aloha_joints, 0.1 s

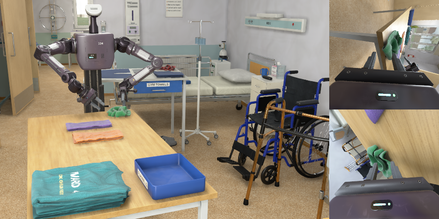R joints 88 38 -118 78 -19 33 -6, 589 -65 913, 9 74 -66, -43 -57 -70, 37. L joints 41 57 -121 123 68 -33 -56, 400 134 873, 87 -26 -41, 38 -19 91, 46. Torso joints 759. Base. Camera 2888 -460 1530, -90 33 -27, 34 94 0
[0.722, 0.986, -2.107, 2.150, 1.184, -0.568, -0.980, 0.42, 1.542, 0.657, -2.056, 1.361, -0.336, 0.573, -0.097, 0.33, 0.759, 0.000, 0.000, 0.000]

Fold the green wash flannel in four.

[0.566, 0.874, -1.999, 2.058, 1.321, -0.533, -1.021, 0.42, 1.480, 0.644, -2.026, 1.327, -0.279, 0.579, -0.086, 0.33, 0.760, 0.000, 0.000, 0.000]
